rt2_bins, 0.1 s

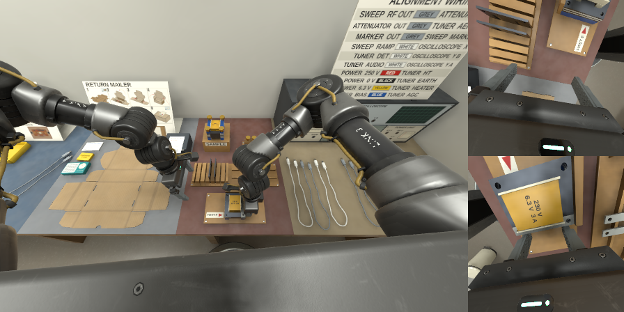R 327 -79 39, 0 1 -100, 100 -8 0, 60. L 404 151 123, -2 -21 -98, -100 8 0, 110. Base. Head -4 54. Camera 123 -6 670, 58 -4 -81, -8 -100 0

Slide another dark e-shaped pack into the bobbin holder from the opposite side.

0 128 127 132 129 128 128 115 128 128 128 128 128 128 0 128 128 128 128 128
